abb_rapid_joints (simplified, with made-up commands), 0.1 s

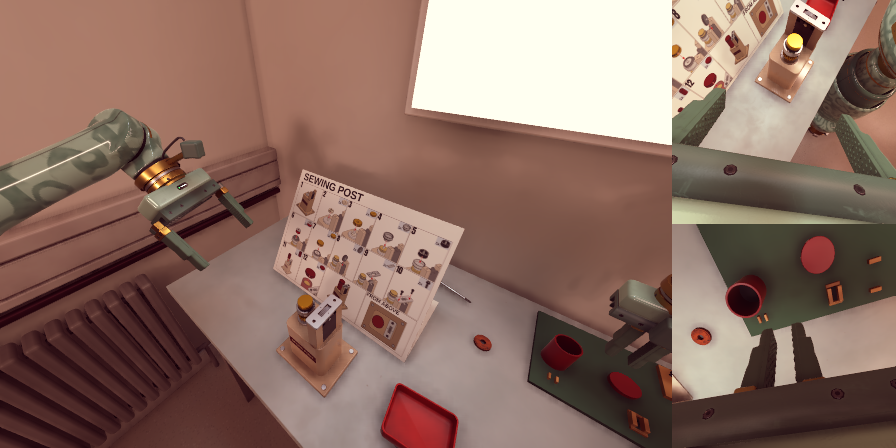R joints 112 88 -108 113 -123 102 -146, 390 -459 134, 0 1 -100, -66 -75 -1, 17. L joints 95 52 -75 86 159 -108 -36, 505 209 261, -19 -62 -76, -96 29 0, 110. Torso joints 291. Base. Camera 172 3 542, 81 3 -59, 3 -100 0
T_ROB_R: MoveAbsJ [111.5,88.2,-107.7,112.8,-123.2,101.9,-146.0], v10, fine, tool0;
T_ROB_R: g_MoveTo 17.0;
T_ROB_L: MoveAbsJ [94.9,51.8,-74.6,86.0,159.5,-107.6,-35.6], v10, fine, tool0;
T_ROB_L: g_MoveTo 110.0;
Set_torso [291.3];
Set_base [0.0,0.0,0.0];

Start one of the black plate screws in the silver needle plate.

T_ROB_R: MoveAbsJ [109.5,91.0,-107.2,104.6,-123.0,100.2,-155.8], v400, fine, tool0;
